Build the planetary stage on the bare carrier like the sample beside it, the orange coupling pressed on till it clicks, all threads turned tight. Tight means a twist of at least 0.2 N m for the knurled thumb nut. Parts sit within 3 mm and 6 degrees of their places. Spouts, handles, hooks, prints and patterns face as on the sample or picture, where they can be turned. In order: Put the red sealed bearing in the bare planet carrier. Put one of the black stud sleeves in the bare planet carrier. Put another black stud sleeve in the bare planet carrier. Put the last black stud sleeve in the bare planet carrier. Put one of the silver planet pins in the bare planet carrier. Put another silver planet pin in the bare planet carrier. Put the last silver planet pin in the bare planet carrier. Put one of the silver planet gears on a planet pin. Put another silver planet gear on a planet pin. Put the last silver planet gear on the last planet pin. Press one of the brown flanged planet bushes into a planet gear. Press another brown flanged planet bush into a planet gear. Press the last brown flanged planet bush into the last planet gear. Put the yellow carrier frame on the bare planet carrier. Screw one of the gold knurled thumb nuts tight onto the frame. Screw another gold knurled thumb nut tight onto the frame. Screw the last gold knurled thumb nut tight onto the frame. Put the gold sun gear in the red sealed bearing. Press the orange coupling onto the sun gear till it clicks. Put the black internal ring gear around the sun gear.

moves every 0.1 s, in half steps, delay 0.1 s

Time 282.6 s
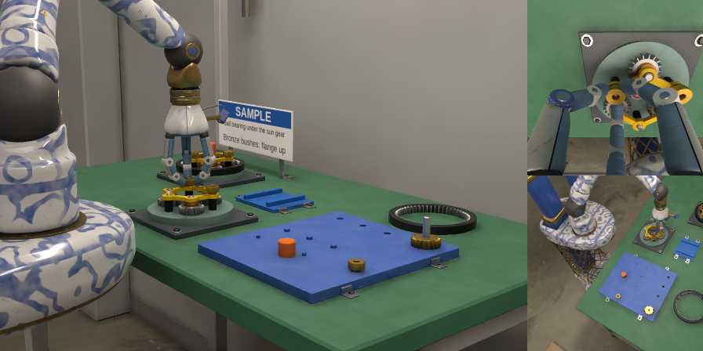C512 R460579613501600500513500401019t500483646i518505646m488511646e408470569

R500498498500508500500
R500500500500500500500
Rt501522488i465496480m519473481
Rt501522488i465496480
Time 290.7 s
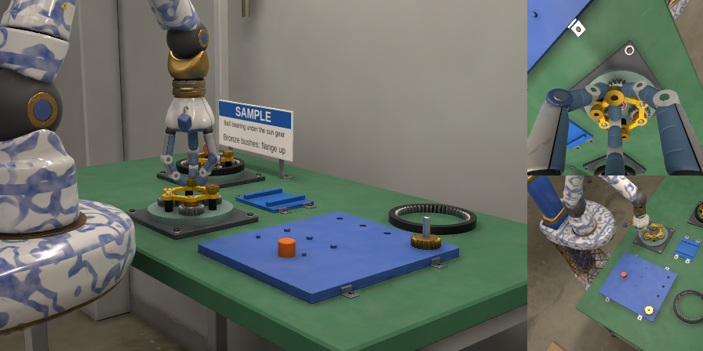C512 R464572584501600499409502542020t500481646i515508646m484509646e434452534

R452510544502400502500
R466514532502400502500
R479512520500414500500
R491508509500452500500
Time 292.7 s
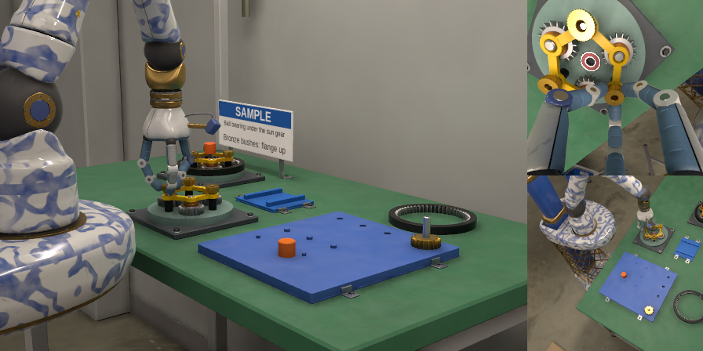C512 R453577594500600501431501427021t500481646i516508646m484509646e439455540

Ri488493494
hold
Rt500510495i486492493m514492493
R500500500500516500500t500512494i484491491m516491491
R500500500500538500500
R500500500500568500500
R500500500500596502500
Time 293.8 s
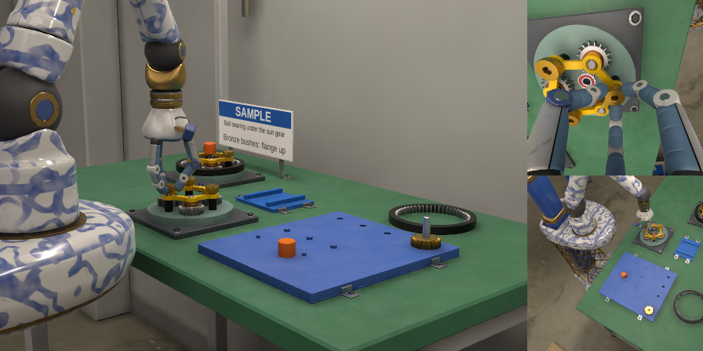C512 R453578594500600501400499505020t500482645i516508646m485510646e435455542

R500500500500616500500
R500500500500616502500
R500500498500616502500
R500500498498616500500
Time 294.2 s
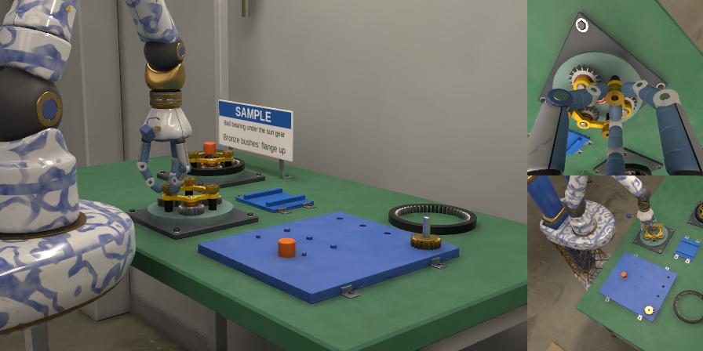C512 R453578594500600501437499578020t500482645i516508646m485510646e431454544

R500500500498616500500e472502515
R500500500500616502500i480491489
R500500498500616502500
R502500498500616500500
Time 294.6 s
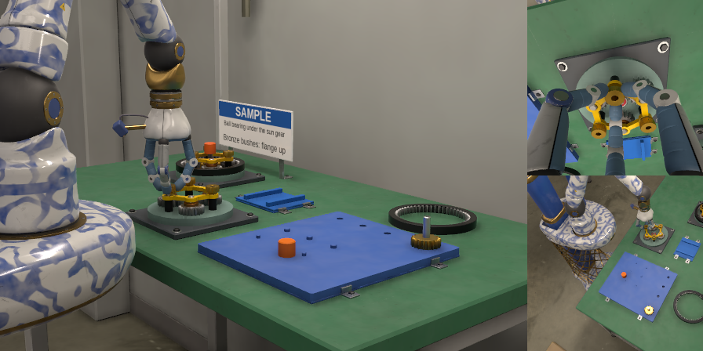C512 R453578594499600501525499597020t500482645i516508646m485510646e425455546

R500500500498616500500
R500500498498616500500
R500500498500616502500
R500500498500616500500
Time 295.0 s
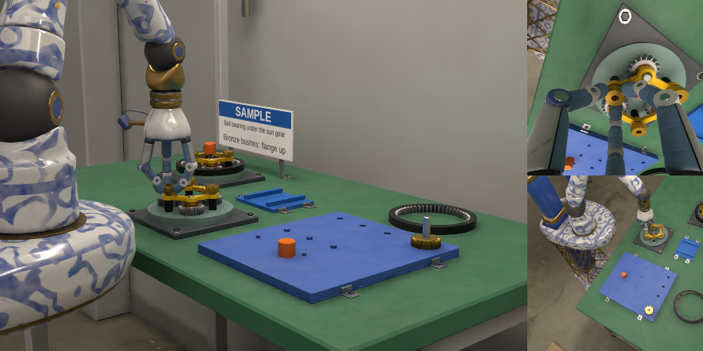C512 R453578594500600500588500547020t500482645i516508646m485510646e421455549

R500500498500616500500
R500500500500616500500e469508518
R500500498500616502500
R500500500500616502500
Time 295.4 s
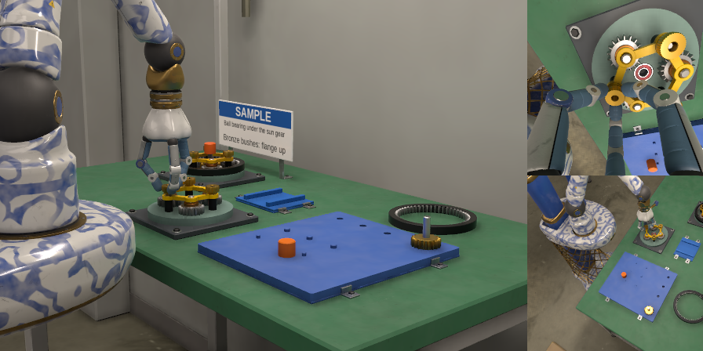C512 R453578594500600501597500476020t500482645i516508646m485510646e416456551

R500500500500616502500
R500500500498616500500
R500500500498616500500
R500500500500612500500
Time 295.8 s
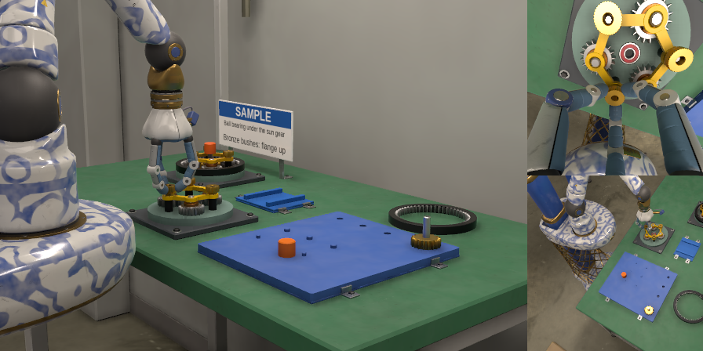C512 R453578594500600501547501412020t500482645i516508646m485509646e411458554

R502500500500578500500i480492489m518487489
R502500500500536500500
R500500500500508500500t500512494i482492491m516488490
Rt500510495i486494493m513490492
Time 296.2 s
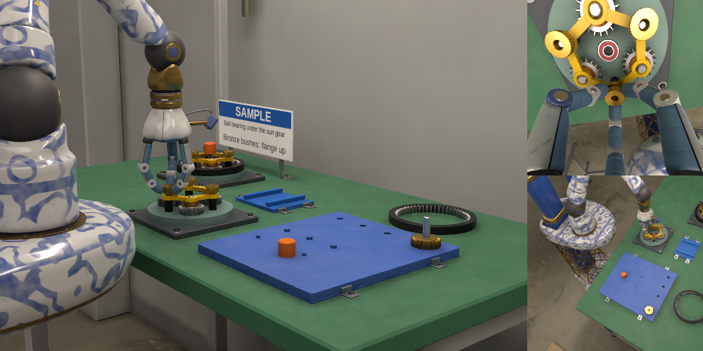C512 R453578594500600501492501400020t500482645i515509646m484509646e406460557

Rt500508497i489495495m511492494
R500500500500496500500t500503499i495498498m505497498
R500500500500490500500t500500499i500501500m501500500
R500502500500474500500t500499500i501500500m499501500
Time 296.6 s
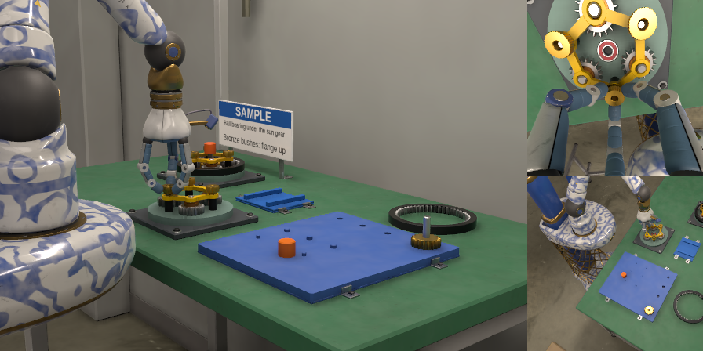C512 R453578594500600501493501400021t500481646i515509646m483509646e406460557

R500502500500458500500t500499500i501501500m499501500
R500500500500430500500t500498500i502501500m499501500
R500500500500402500500t500497500i502501500m498501500e524490487
R500500500502388500500
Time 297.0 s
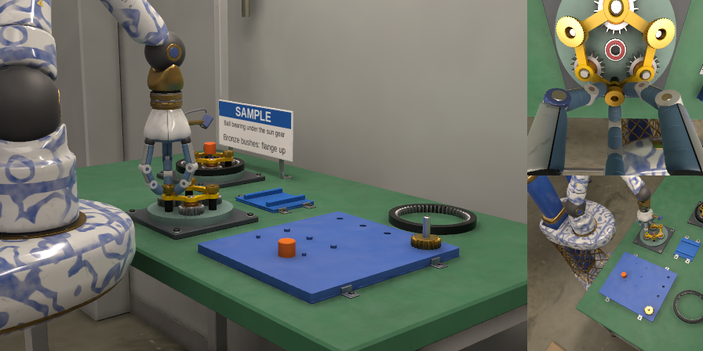C512 R453578594500600500533500406026t500479646i517511646m482510646e410458555

R500500500502384500500i503501500m498502500
R500498498500384498500i503501500
R500498500500384498500t500499501m498501500
R500498500500384500500
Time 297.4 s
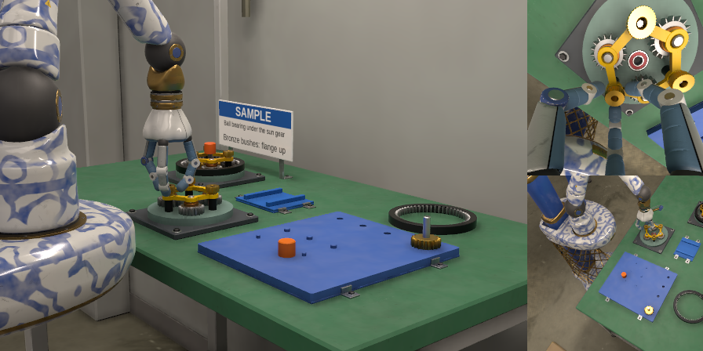C512 R453578594500600501587500451031t500477646i520512646m480512646e415457552

R502500500500384500500
R500500500502384500500t500499500
R498500500502384500500
R500500498500384500500
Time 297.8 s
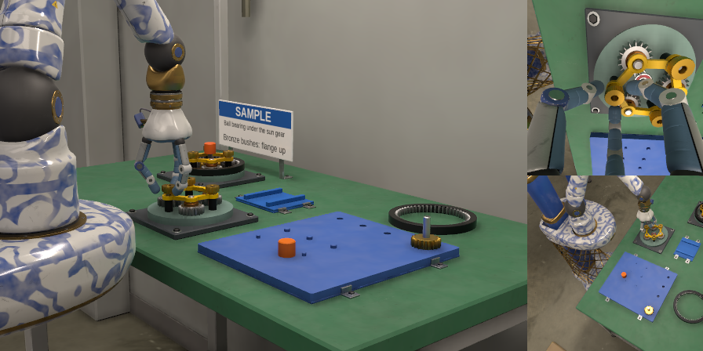C512 R453578594500600501595500532033t500476647i521512647m478512646e421455549

R500500500500384500500e517498492
R500498500500384500500
R500498500500384498500
R500500500500384498500
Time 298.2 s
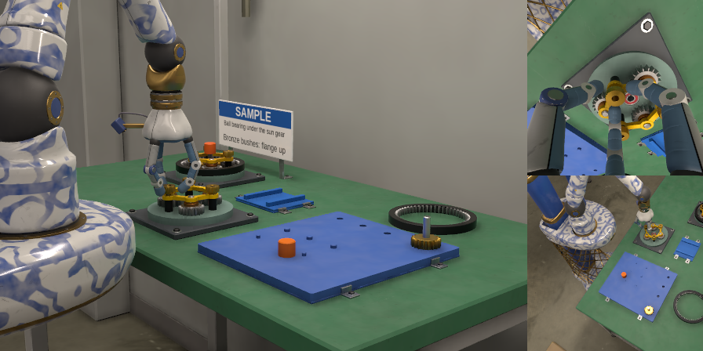C512 R453578594500600501530500595034t500475647i521512647m478512646e426455546

R500500500500384500500
R500500500500386500500
R500500500502386500500
R500500500502384500500
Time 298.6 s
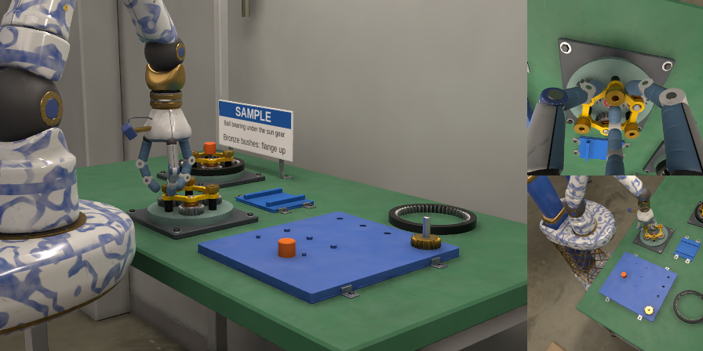C512 R453578594500600500459500591034t500475647i521512647m478512646e429455545

R500500500500384500500
R500500500500384498500
R500500500500384498500e515500492
R500498500502384500500
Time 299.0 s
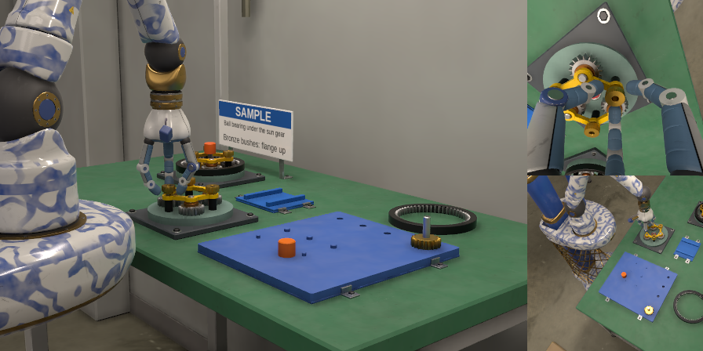C512 R453578594500600501405500531034t500475647i521512647m478512646e434455543

R498498500500384500500
R500500498500384500500
R500500498500388500500
R500500500502422500500
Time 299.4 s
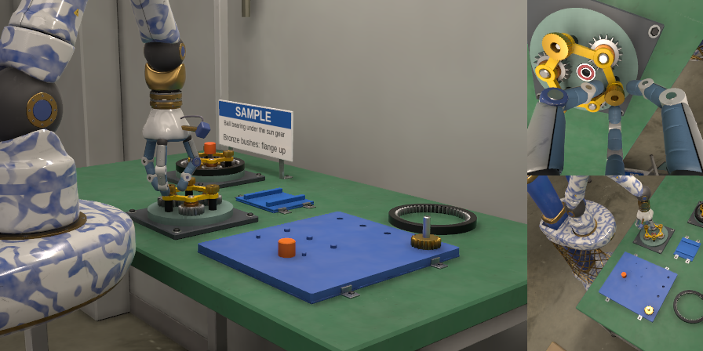C512 R453578594500600500413500451034t500475647i521512647m478512646e438455541

R500500500502466500500
hold
R500500500500500500500
Rt500502500i499499500m501500500
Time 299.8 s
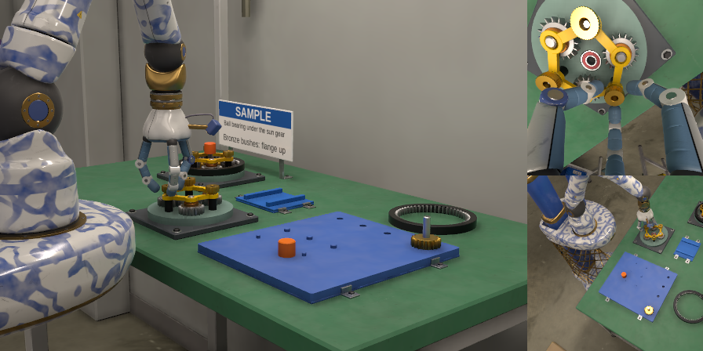C512 R453578594500600501436500424034t500475647i521512647m478512646e441456539

R500498500500504500500t500505500i496498500m504498500
R500498500500510500500
R500500500500520500500t500505500i496498500m504498500
R500500500500534500500t500505500i496497500m504498500
R500500498500562500500t500499500i496497500m504498500
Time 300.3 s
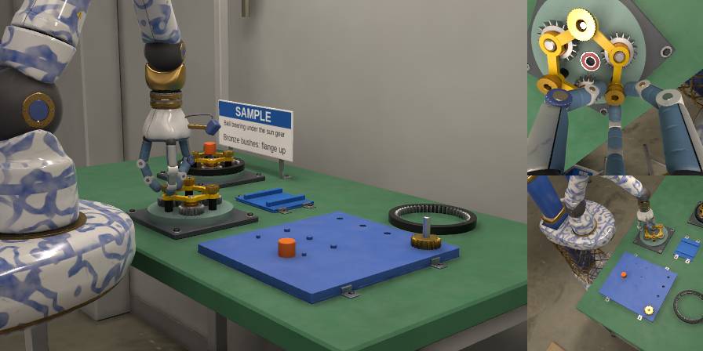C512 R453578594500600501430500428025t500480647i518510647m482510647e440455540

R500500500498592500500t500502499i497499499m502498499
R500500500498610502500t500509496i490495495m509494495
R500500500500616502500t500516493i483492490m516489490e472498515
R500500500500618500500t500517492i480490488m519487488
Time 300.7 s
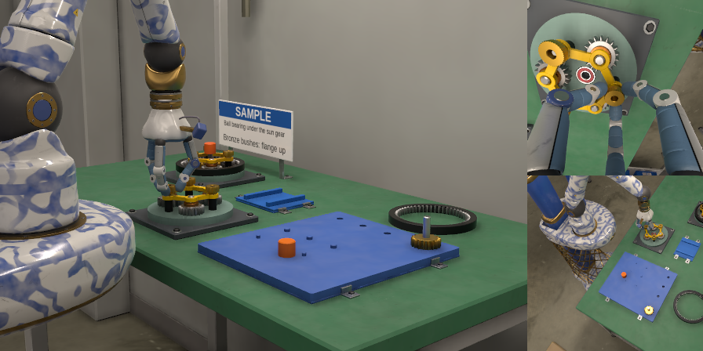C512 R453578594500600500402500479022t500481647i516508647m484510647e437455541

R500500500498616500500
R500498500498616500500i481491489
R500498500500616500500m518486488
R500498500500616500500
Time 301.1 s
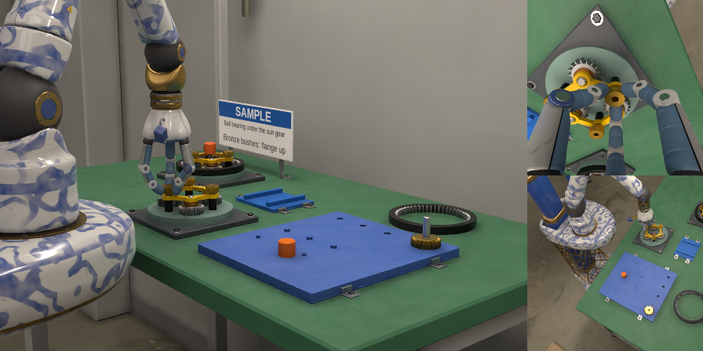C512 R453578594500600500419500559020t500482646i516508646m485511646e432455544

R502498500500616502500
R502500500500616502500
R502498500500616500500i480492488m517485488
R502498500500616500500
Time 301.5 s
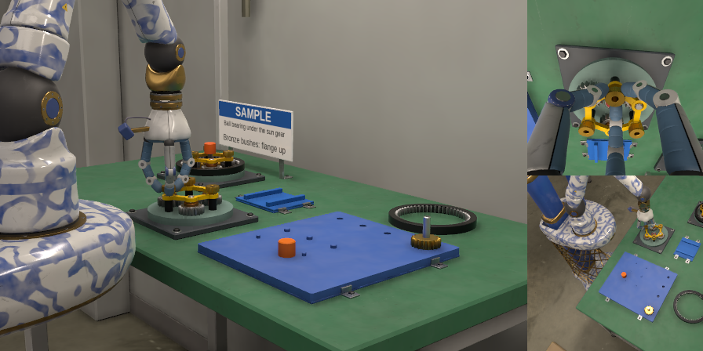C512 R453578594500600501499499600020t500482646i516508646m485510646e427455546

R502498500500616502500
R502498498500616502500
R502498498500616500500
R502498498498616500500e470504514
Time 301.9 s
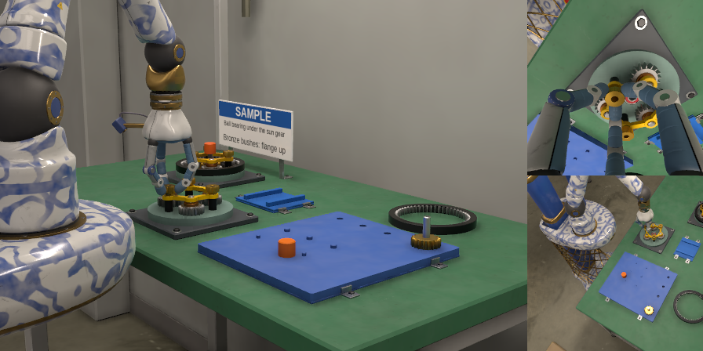C512 R453578594500600501566500575020t500482646i515508646m484509646e424455548

R502498498500616502500
R500500498500616502500
R500498498500618500500
R500498498498616500500
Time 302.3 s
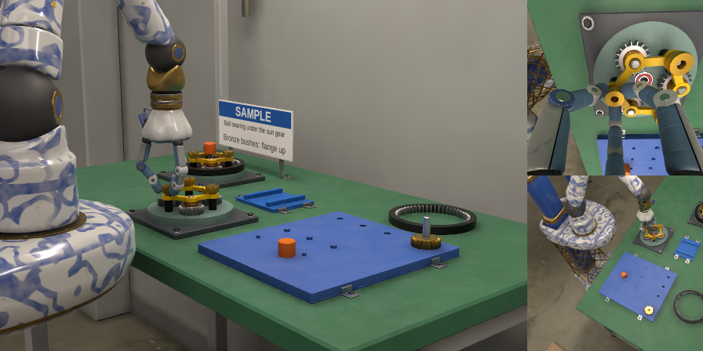C512 R453578594499600501600501502020t500482646i515508646m484509646e418456550

R500498498498616500500
R500498498500616502500
R500498498500616500500i481492489e466512516
R500498498500616500500
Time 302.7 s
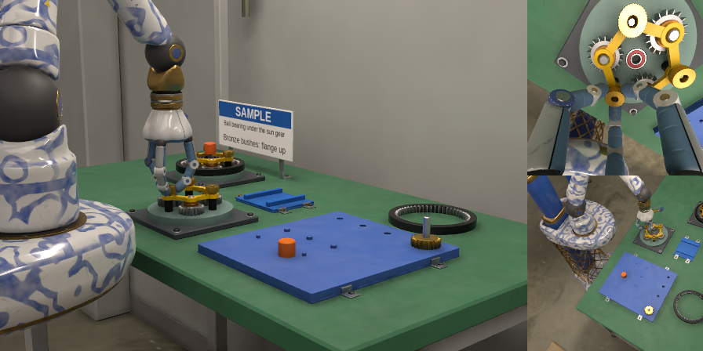C512 R453578594500600501568501427020t500482646i515508646m484509646e413457553

R500498498500614500500
R500498500500578500500
R500498500500534500500
hold
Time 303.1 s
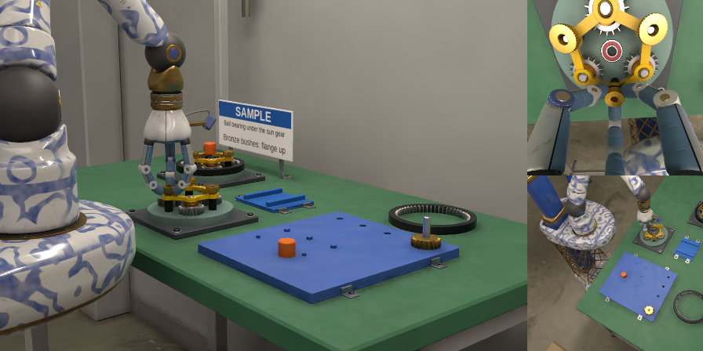C512 R453578594500600501501501400020t500482646i514509646m483509646e407460557

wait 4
R498496500
hold
hold
R498498500500496500500t500510496i489495495m511491494
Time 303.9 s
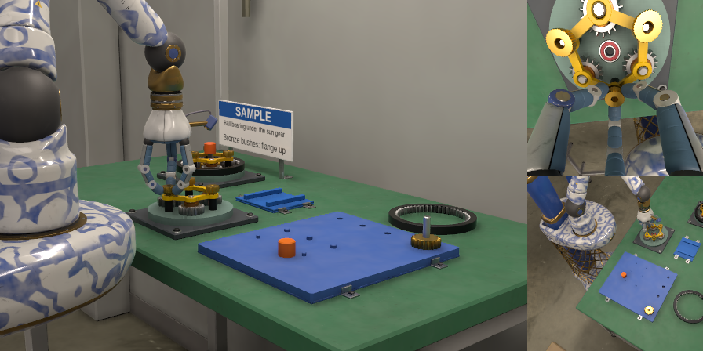C512 R453578594500600501498501400020t500482646i514509646m483509646e406460557

R498498500500488500500t500502499i498499499m502498499
R498496500500472500500t500499500i501500500m499500500
R498498500500452500500t500499500i501500500m499501500
R498498500500422500500t500498500i501500500m499501500
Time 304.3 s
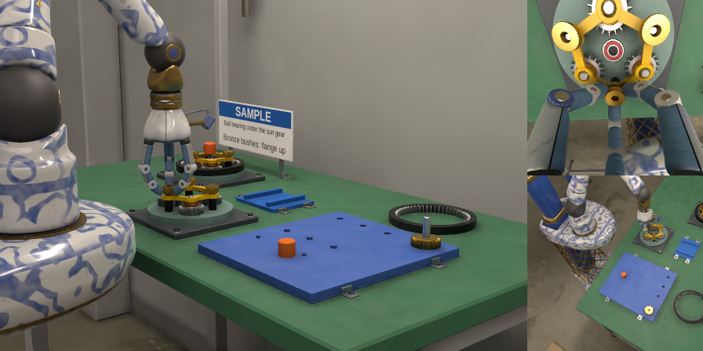C512 R453578594500600501512501401024t500480647i517510647m482510646e407459556

R500498500500398500500t500498499i501500499m498502499
R500500500500388498500t500496500i503501499m497502500
R500500500500384498500t500497500i503501499m498501500
R500500500500384498500
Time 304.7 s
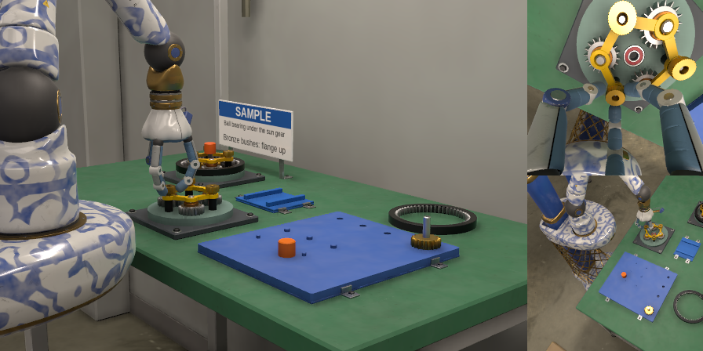C512 R453578594500600501574500433029t500477646i519511646m480511646e413457553

R500498500500384500500t500499500i502501500m499501500
R500498500500384500500t500499500i501500501
R500500500500384500500i501500501e521496491
R500500500502384500500
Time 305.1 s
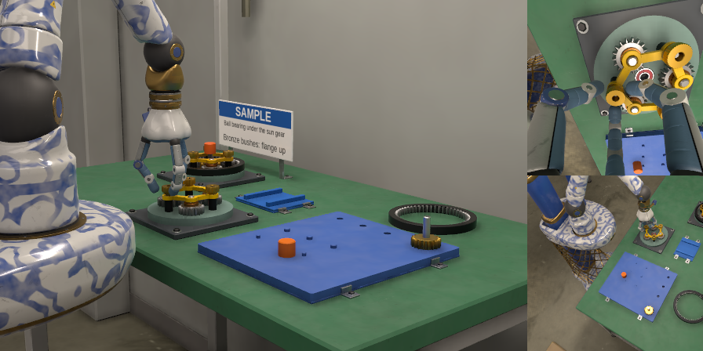C512 R453578594500600501599500511033t500475647i521512646m479512646e418456550

R500500500500384500500
R500498498500384500500
R500500500500384500500
R500500500500384500500
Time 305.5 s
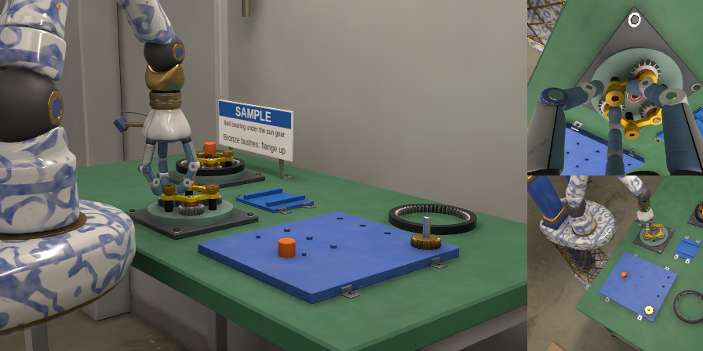C512 R453578594500600501559500581033t500475647i521512647m479512646e423455548

R500500500500384500500
R500498500502386500500
R500498500502386500500
R500500498500384498500
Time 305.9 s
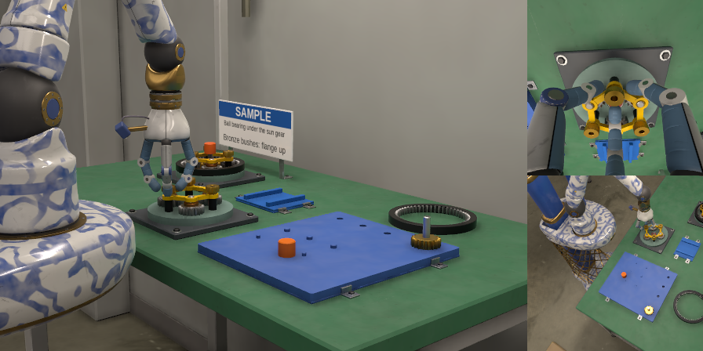C512 R453578594500600501480499598033t500475647i521512647m479512646e428455545

R500500500500384498500e515500494
R500500500500384500500
R500500500502384500500
R500500500502384500500
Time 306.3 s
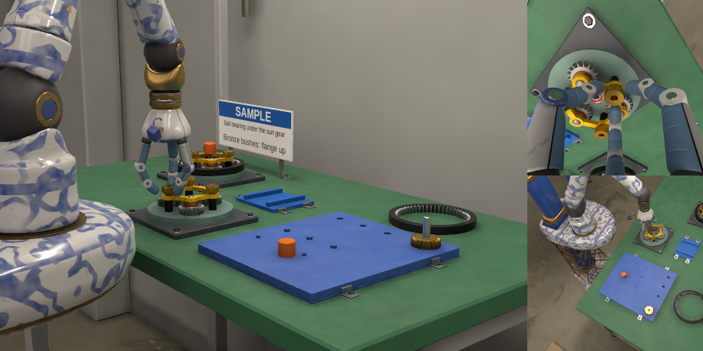C512 R453578594500600500414500551033t500475647i521512647m479512646e432455544

R500498500502384498500
R500500500500384498500
R500500498500384498500
R500500500500384500500e517502492
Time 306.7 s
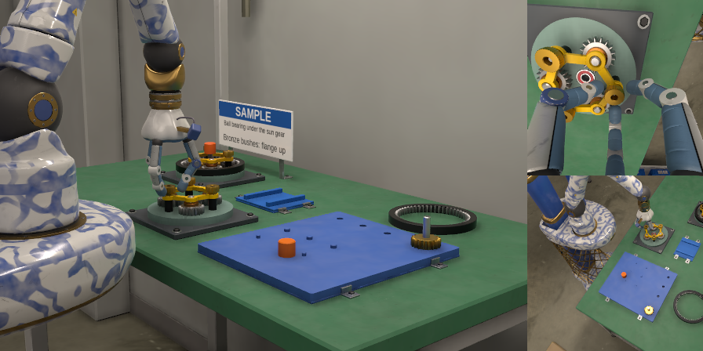C512 R453578594500600501404500471033t500475647i521512647m479512646e436455541

R500500500500392500500
R500500500500430500500
hold
hold
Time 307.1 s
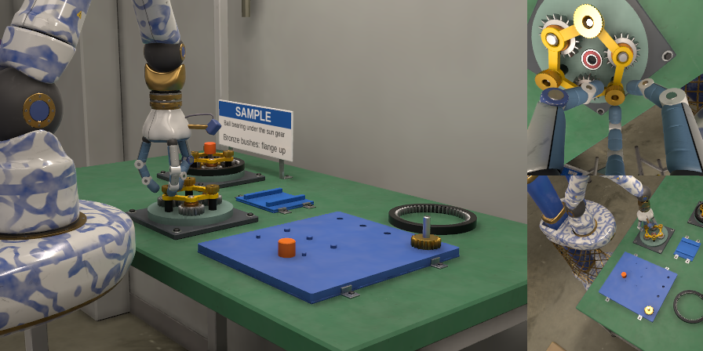C512 R453578594500600500440500420033t500475647i521512647m479512646e440456540

hold
R500498500500500500500
hold
R500500500500502500500t500505500i496498500m503498500
R500500500500508500500
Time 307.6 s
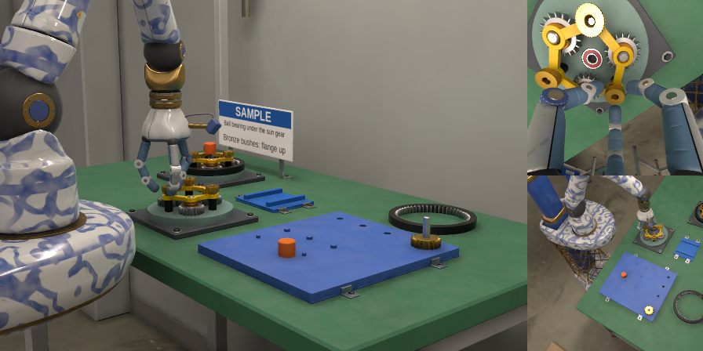C512 R453578594500600500440500420033t500475647i521512647m479512646e440456540

R500500500500518500500t500505500i496498500m503498500
R500500500500528500500t500505500i496497500m503498500
R500500500500552500500t500500499i496497500m503498501
R500500498500584500500t500499500i500500499m503498501
